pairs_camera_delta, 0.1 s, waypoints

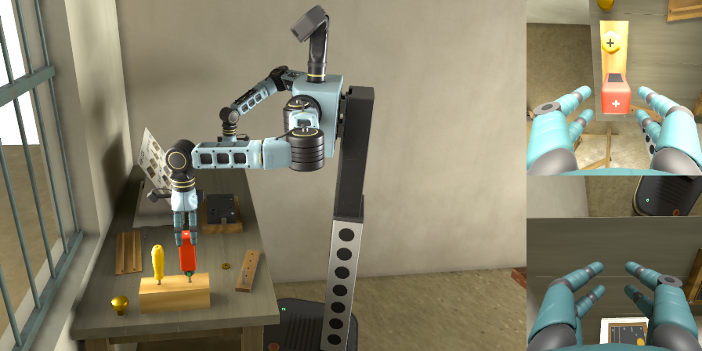R -156 -61 1942, -3 91 41, 13 41 -90, 28, tips 19 -22 131, 19 22 131, -19 22 131, -19 -22 131. L -205 153 1130, -2 92 40, -16 -40 90, 61, tips 18 38 131, 19 -39 131, -19 -39 131, -19 39 131. Base. Camera 830, 2 -92 -40

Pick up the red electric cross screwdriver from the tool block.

R: position x=+0 y=+0 z=+0 grip=+1 thumb thumb_x=+0 thumb_y=-1 thumb_z=+0 index index_x=+0 index_y=-1 index_z=+0 middle middle_x=+0 middle_y=-1 middle_z=+0 ring ring_x=+0 ring_y=+0 ring_z=+0 | L: position x=-1 y=+32 z=+17 rotation rx=+0.6 ry=+0.7 rz=+0.8 grip=-1 thumb thumb_x=+0 thumb_y=+0 thumb_z=+0 index index_x=+0 index_y=+0 index_z=+0 middle middle_x=+0 middle_y=+0 middle_z=+0 ring ring_x=+0 ring_y=+0 ring_z=+0 | base forward=+0 left=+0 turn_left=+0.0
